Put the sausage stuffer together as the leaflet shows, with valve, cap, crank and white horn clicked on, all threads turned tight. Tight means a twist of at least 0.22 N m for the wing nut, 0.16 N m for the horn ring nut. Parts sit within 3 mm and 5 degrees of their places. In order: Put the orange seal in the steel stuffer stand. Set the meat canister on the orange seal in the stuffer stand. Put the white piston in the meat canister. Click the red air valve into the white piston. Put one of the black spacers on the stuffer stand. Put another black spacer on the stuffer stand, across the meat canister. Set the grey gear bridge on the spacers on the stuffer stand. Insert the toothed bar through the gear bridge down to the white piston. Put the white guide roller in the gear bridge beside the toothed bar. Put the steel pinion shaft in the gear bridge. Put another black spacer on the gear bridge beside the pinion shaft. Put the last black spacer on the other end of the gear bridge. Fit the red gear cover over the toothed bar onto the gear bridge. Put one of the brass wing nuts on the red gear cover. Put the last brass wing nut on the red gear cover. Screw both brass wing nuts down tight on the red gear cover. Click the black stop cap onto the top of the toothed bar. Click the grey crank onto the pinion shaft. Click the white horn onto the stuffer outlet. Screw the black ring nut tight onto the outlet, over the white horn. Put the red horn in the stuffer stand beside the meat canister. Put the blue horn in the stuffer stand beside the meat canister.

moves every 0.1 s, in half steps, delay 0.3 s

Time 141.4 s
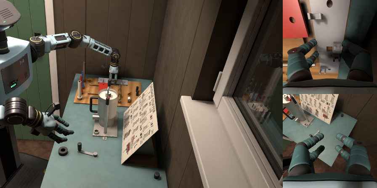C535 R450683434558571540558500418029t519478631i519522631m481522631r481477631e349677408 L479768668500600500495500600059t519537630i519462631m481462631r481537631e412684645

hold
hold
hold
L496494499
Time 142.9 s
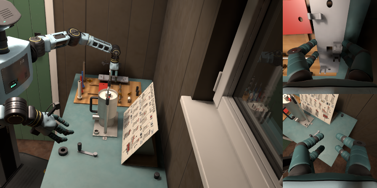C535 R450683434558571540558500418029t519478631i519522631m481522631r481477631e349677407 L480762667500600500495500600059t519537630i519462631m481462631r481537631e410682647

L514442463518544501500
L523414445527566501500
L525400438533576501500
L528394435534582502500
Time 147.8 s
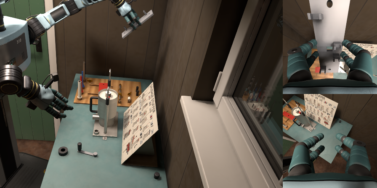C535 R450653434558571540558500418029t519478631i519522631m481522631r481477631e349649408 L508632613570571506509500400059t519537630i519462631m481462631r481537631e410630642

R494448500e503450500 L496446501e503448497
R496454499e503452500 L494452500e501452499
R497464500e500456500 L494462500e500456503
R497478500e500470500 L496476499
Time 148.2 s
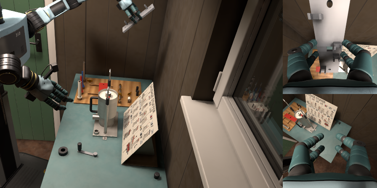C535 R450644434558571540558500418029t519478631i519522631m481522631r481477631e349641408 L509623613570571506509500400059t519537630i519462631m481462631r481537631e410621642

hold
hold
hold
hold
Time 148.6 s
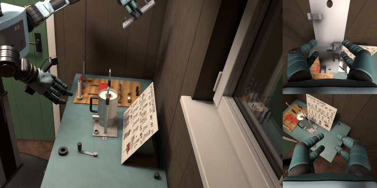C535 R450639434558571540558500418029t519478631i519522631m481522631r481477631e349633408 L508618613570571506509500400059t519537630i519462631m481462631r481537631e410614643

R496498499 L494494500 B501499507
B503496522
B506492540
B509489555
B510488563
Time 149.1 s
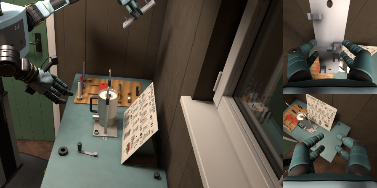C535 R450639434557571541558500419029t519478631i519522631m481522631r481477631e349633407 L508618613570571507510500400059t519537630i519462631m481462631r481537631e410614643

B510488564
B510489559
B508491549
B505494533
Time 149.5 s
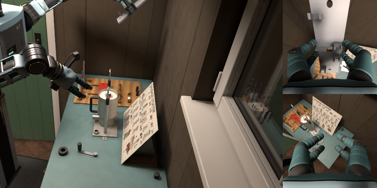C535 R467639447551571549570500428029t519478631i519522631m481522631r481477631e371633406 L497618633568571517524500403059t519537630i519462631m481462631r481537631e395614648

B502497514
hold
hold
hold
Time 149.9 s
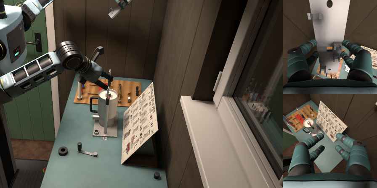C535 R481639462543571556579500439029t519478631i519522631m481522631r481477631e392633407 L484618651565571527538500407059t519537630i519462631m481462631r481537631e381614650

hold
hold
L497514472496494501500
L497532441492488503500
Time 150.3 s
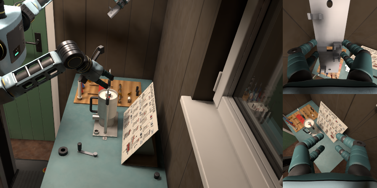C535 R481638462543571556579500439029t519478631i519522631m481522631r481477631e392633407 L483618651565571527538500408059t519537630i519462631m481462631r481537631e381614650

L496556404487478507500t500466491
L497570380482470510500
L497580366477464512500
L496584359475458514500e567478457
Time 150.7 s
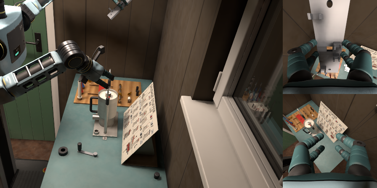C535 R481639462543571556579500439029t519478631i519522631m481522631r481477631e393633407 L484620647564572528541499409059t519537630i519462631m481462631r481537631e381614650

L493584359472456517500e574476447
L493582359470454519500e579476437
L490582359470454519500
L490580359468452519500
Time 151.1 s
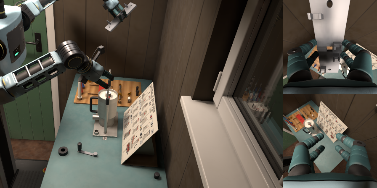C535 R481639462543571556579500439029t519478631i519522631m481522631r481477631e393633407 L484633627554579530558491419059t518537630i519462631m481462631r481537631e390612646

L490578359468452519500
L491578357468452519500
L490578359469452520500
L490576359468452522500
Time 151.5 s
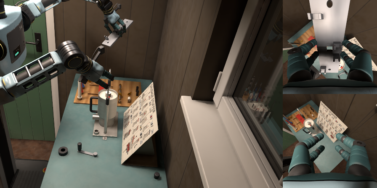C535 R481639462543571556579500439029t519478631i519522631m481522631r481477631e392633407 L483648603537588528579487440059t519537630i519462631m481462631r481537631e403609635

L489578360468452522500
L489580363468452522500
L489582377469454520500
L492580397470456519500
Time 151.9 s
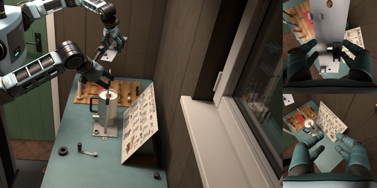C535 R481639462543571556579500439029t519478631i519522631m481522631r481477631e392633407 L482662579519596520594488467059t519537630i519462631m481462631r481537631e415612621

L494576429478468514500
L495568462486480509500
L497546486493490504500
hold
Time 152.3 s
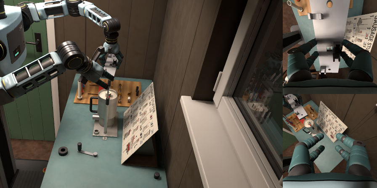C535 R481639462543571556579500439029t519478631i519522631m481522631r481477631e392633407 L481676557504600506600497495059t519537630i519462631m481462631r481537631e423620608

hold
L496498501499500499500
hold
hold
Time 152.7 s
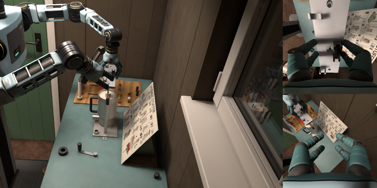C535 R481639462543571556579500439029t519478631i519522631m481522631r481477631e392633407 L480686552499600500600501504059t519537630i519462631m481462631r481537631e425625605

hold
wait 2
L496496507
L494496509
hold
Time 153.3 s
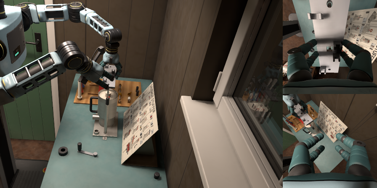C535 R481639462543571556579500439029t519478631i519522631m481522631r481477631e392633407 L480686552499600500600501504059t519537630i519462631m481462631r481537631e425625605

hold
hold
hold
L497496500
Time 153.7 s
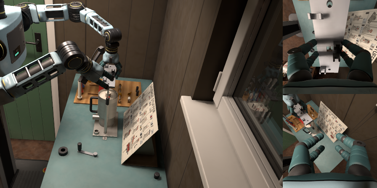C535 R481639462543571556579500439029t519478631i519522631m481522631r481477631e392633407 L480686553499600500600501504059t519537630i519462631m481462631r481537631e425625606

L497498500500498497500
L497498500
hold
L496502501500500500500
L496508501
L496514501
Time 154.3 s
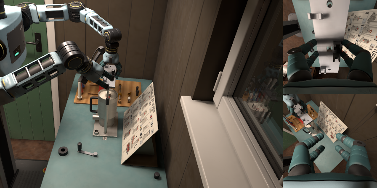C535 R481639462543571556579500439029t519478631i519522631m481522631r481477631e392633407 L480686552500600500600500505059t519537630i519462631m481462631r481537631e425625606

L497514503
hold
L497502503
hold
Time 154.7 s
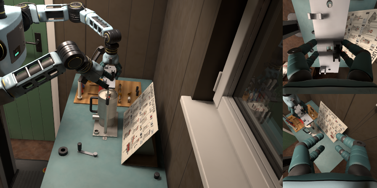C535 R481639462543571556579500439029t519478631i519522631m481522631r481477631e392633407 L480688552500600500600500505059t519537630i519462631m481462631r481537631e425626606

hold
hold
L496506501e503498491
L496516501500502500500
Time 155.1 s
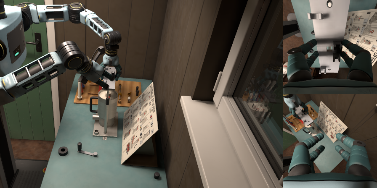C535 R481639462543571556579500439029t519478631i519522631m481522631r481477631e392633407 L480689552500600500600500505059t519537630i519462631m481462631r481537631e425627606

L497516503
L499510501
hold
L496500499
L494498500
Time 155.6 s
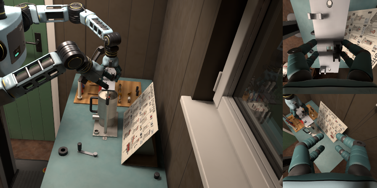C535 R481639462543571556579500439029t519478631i519522631m481522631r481477631e393633407 L480691552500600500600500504059t519537630i519462631m481462631r481537631e425627605

L493498501
L493498504
L494498506
L497498506
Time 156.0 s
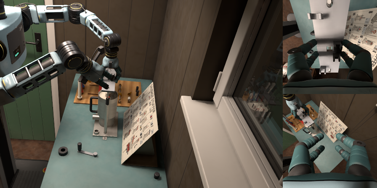C535 R481639462543571556579500439029t519478631i519522631m481522631r481477631e393633407 L480692552500600500600500504059t519537630i519462631m481462631r481537631e425627605

L499498504
L497500503
L497502500
L497502500
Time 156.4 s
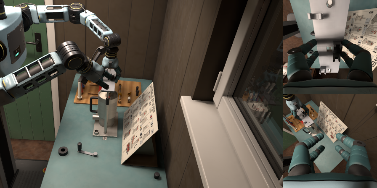C535 R481639462543571556579500439029t519478631i519522631m481522631r481477631e393633407 L480693552500600500600500504059t519537630i519462631m481462631r481537631e425627606

hold
hold
hold
L496518501
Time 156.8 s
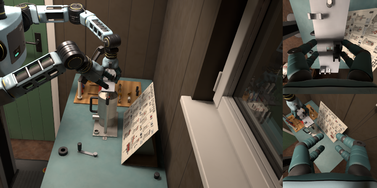C535 R481639462543571556579500439029t519478631i519522631m481522631r481477631e393633407 L480693552500600500600500504059t519537630i519462631m481462631r481537631e425628605

L497540503499500501500
L497556503499498501500
L497554503
L496544501
L494532503
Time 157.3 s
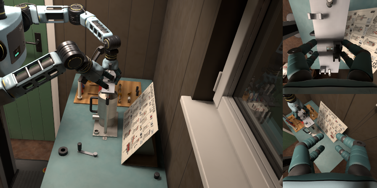C535 R481639462543571556579500439029t519478631i519522631m481522631r481477631e393633407 L480696552500600500600500504059t519537630i519462631m481462631r481537631e425629605

hold
hold
L497498503
hold
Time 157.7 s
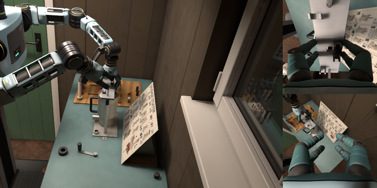C535 R481639462543571556579500439029t519478631i519522631m481522631r481477631e393633407 L480705552499600500600501505059t519537630i519462631m481462631r481537631e426633604

hold
L497500503t500474495i500542485m500543485r500460485
Lt500491499i500515498m500516498r500485498
Lt500501500i500499500m500499500r500501500
Lt500503500i500497500m500497500r500503500
Lt500505500i500495500m500495500r500505500
Lt500510500i500491500m500491500r500509500
Lt500508500
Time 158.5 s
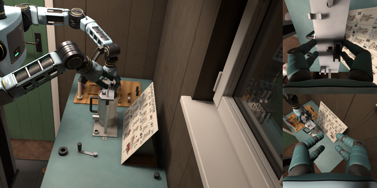C535 R481639462543571556579500439029t519478631i519522631m481522631r481477631e393633407 L480706552499600500600501505061t519538630i519461631m481461631r481538631e426634604

Lt500504500i500496500m500496500r500505500
L497498500r500501500
Li500501500m500501500
L497496500
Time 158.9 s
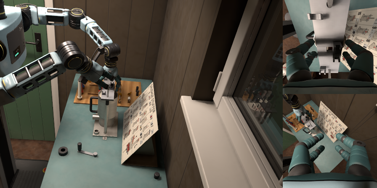C535 R481639462543571556579500439029t519478631i519522631m481522631r481477631e393633407 L480706552499600500600501505078t519547631i519453631m481453631r481546631e426634604

L497480503
L497464503
L497464503
hold
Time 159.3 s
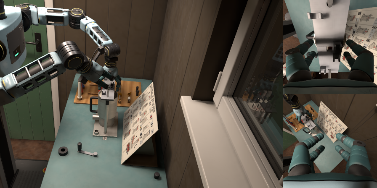C535 R481639462543571556579500439029t519478631i519522631m481522631r481477631e393633407 L480706552499600500600501505079t519547631i519452631m481452631r481547631e426634604

hold
hold
hold
L497484531504490501500t500493501i500506500m500506500r500494500
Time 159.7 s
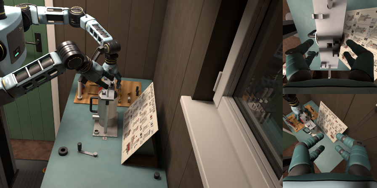C535 R481639462543571556579500439029t519478631i519522631m481522631r481477631e393633407 L480701552499600500600501505079t519547631i519452631m481453631r481547631e426632605

L495470562507478504500t500487501i500513500m500512500r500488500
L484466602511462506500t500487500m500512500r500488500
L470474630514452508500t500488500i500512500m500512500r500488500
L456490648516444510500t500488500i500512500m500512500r500488500
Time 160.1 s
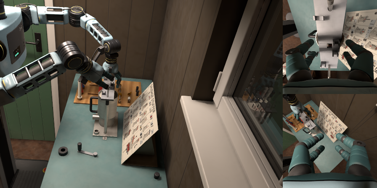C535 R481639462543571556579500439029t519478631i519522631m481522631r481477631e393633407 L480700554499600501600501508073t519544631i519455631m481455631r481545631e426631605

L446506655519440513500t500488500i500512500m500512500r500488500
L438520652517438514500t500495500i500510500m500510500r500493500
L431530651519436515500t500496500i500505500m500505500r500494500e450502577
L428538648516436515500t500496499i500504499m500504499r500495499e450506571
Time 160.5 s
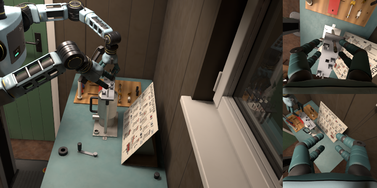C535 R481639462543571556580500439029t519478631i519522631m481522631r481477631e393633407 L475696575494600507594503534042t519528631i519470631m481469631r481530631e421628617

L425544645517434517500t500487496i500516495m500516495r500483495
L422548642517434517500t500495499i500508498m500508498r500492498
L421552641516434518500t500503501i500498501m500499501r500502501
L419554639516434518500
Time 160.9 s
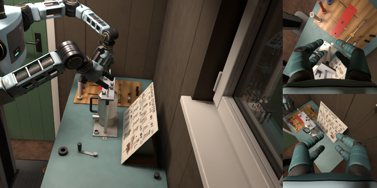C535 R481639462543571556580500439029t519478631i519522631m481522631r481477631e392633407 L464701599482598512575506566028t519521631i519477631m481477631r481523631e412628631

L419554639514436520500
L418552638514438520500i500497501m500497501
L419548637512440520500
L421544638510446518500
